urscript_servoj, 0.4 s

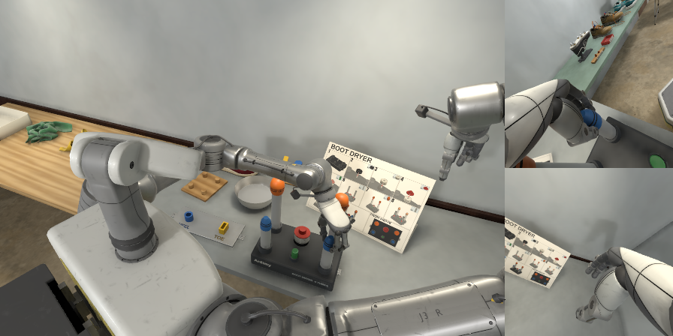R joints 94 68 -64 76 -99 80 -146, 719 -292 519, 0 0 -100, 100 -8 0, 69, tips 12 8 134, 26 93 135, 7 94 135, -11 43 71. L joints 72 29 -68 95 94 -59 -31, 578 -91 195, 0 0 -100, 23 97 0, 27, tips 15 -29 134, 26 -72 135, 6 -73 135, -11 -47 60. Torso joints 761. Base. Camera -64 -377 993, 58 55 -60, 69 -73 -1
servoj([1.6446, 1.1875, -1.1243, 1.3287, -1.7361, 1.3905, -2.5417]) # right
rq_move(84) # right
set_thumb([0.012, 0.008, 0.134]) # right
set_index([0.026, 0.093, 0.135]) # right
set_middle([0.007, 0.094, 0.135]) # right
set_ring([-0.011, 0.043, 0.071]) # right
servoj([1.2492, 0.5061, -1.1791, 1.6603, 1.6478, -1.0384, -0.5342]) # left
rq_move(188) # left
set_thumb([0.015, -0.029, 0.134]) # left
set_index([0.026, -0.072, 0.135]) # left
set_middle([0.006, -0.073, 0.135]) # left
set_ring([-0.011, -0.047, 0.060]) # left
set_torso([0.761])
set_base([0.000, 0.000, 0.0000])

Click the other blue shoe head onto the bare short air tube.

servoj([1.6461, 1.1918, -1.1233, 1.3370, -1.7358, 1.3926, -2.5373]) # right
set_index([0.026, 0.094, 0.135]) # right
set_middle([0.007, 0.093, 0.135]) # right
servoj([1.2595, 0.5184, -1.1919, 1.6781, 1.6530, -1.0241, -0.5242]) # left
rq_move(217) # left
set_thumb([0.015, -0.028, 0.134]) # left
set_index([0.026, -0.072, 0.134]) # left
set_middle([0.006, -0.073, 0.134]) # left
set_base([0.000, 0.000, -0.0002])
